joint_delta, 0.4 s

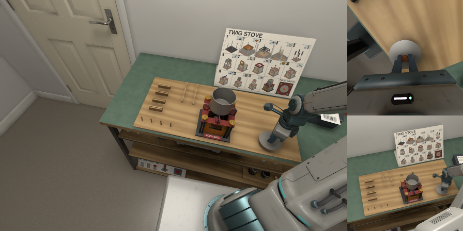R joints 57 32 35 126 -36 32 -57, 414 -183 59, 0 0 -100, 89 -46 0, 16. Torso joints 528. Camera -5 164 710, 57 11 -81, 19 -98 0

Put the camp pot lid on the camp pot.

R531390608493629601459494
